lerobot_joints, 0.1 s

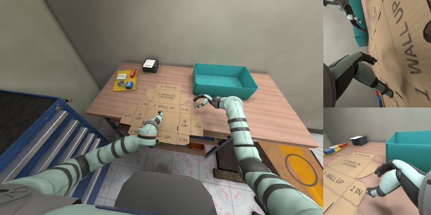R joints 33 16 2 78 77 -74 38, 587 -148 846, -6 75 -65, 100 3 -7, 45, tips 13 11 104, 18 68 106, 3 68 105. L joints 24 26 -50 118 5 -90 30, 456 103 833, 56 49 -67, -70 71 -6, 81, tips 13 10 103, 18 -89 104, 3 -90 105. Torso joints 250. Base. Head 6 46. Camera 133 8 1369, 60 8 -79, 11 -99 -1
{"right_j1.pos": 32.6, "right_j2.pos": 16.5, "right_j3.pos": 1.6, "right_j4.pos": 78.4, "right_j5.pos": 76.6, "right_j6.pos": -74.5, "right_j7.pos": 38.0, "right_grip.pos": 56, "right_thumb_x.pos": 12.8, "right_thumb_y.pos": 10.5, "right_thumb_z.pos": 104.3, "right_index_x.pos": 17.6, "right_index_y.pos": 67.9, "right_index_z.pos": 105.5, "right_middle_x.pos": 3.5, "right_middle_y.pos": 68.4, "right_middle_z.pos": 105.2, "left_j1.pos": 24.0, "left_j2.pos": 26.1, "left_j3.pos": -50.2, "left_j4.pos": 118.1, "left_j5.pos": 4.5, "left_j6.pos": -90.0, "left_j7.pos": 30.2, "left_grip.pos": 100, "left_thumb_x.pos": 12.7, "left_thumb_y.pos": 10.5, "left_thumb_z.pos": 103.3, "left_index_x.pos": 17.6, "left_index_y.pos": -88.7, "left_index_z.pos": 104.0, "left_middle_x.pos": 3.2, "left_middle_y.pos": -89.9, "left_middle_z.pos": 105.3, "t1.pos": 250.3, "forward.pos": 0.0, "left.pos": 0.0, "turn_left.pos": 0.0, "pan.pos": 6.4, "tilt.pos": 45.7}

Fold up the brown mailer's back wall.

{"right_j1.pos": 33.4, "right_j2.pos": 13.3, "right_j3.pos": 7.2, "right_j4.pos": 68.8, "right_j5.pos": 85.7, "right_j6.pos": -66.9, "right_j7.pos": 27.0, "right_grip.pos": 56, "right_thumb_x.pos": 12.9, "right_thumb_y.pos": 11.1, "right_thumb_z.pos": 103.9, "right_index_x.pos": 17.6, "right_index_y.pos": 67.3, "right_index_z.pos": 105.5, "right_middle_x.pos": 3.5, "right_middle_y.pos": 68.1, "right_middle_z.pos": 105.4, "left_j1.pos": 25.0, "left_j2.pos": 25.6, "left_j3.pos": -57.7, "left_j4.pos": 116.2, "left_j5.pos": -5.5, "left_j6.pos": -88.0, "left_j7.pos": 29.2, "left_grip.pos": 100, "left_thumb_x.pos": 12.7, "left_thumb_y.pos": 10.3, "left_thumb_z.pos": 103.3, "left_index_x.pos": 17.8, "left_index_y.pos": -89.0, "left_index_z.pos": 104.3, "left_middle_x.pos": 3.6, "left_middle_y.pos": -89.0, "left_middle_z.pos": 105.9, "t1.pos": 250.3, "forward.pos": 0.0, "left.pos": 0.0, "turn_left.pos": 0.0, "pan.pos": 6.3, "tilt.pos": 45.7}
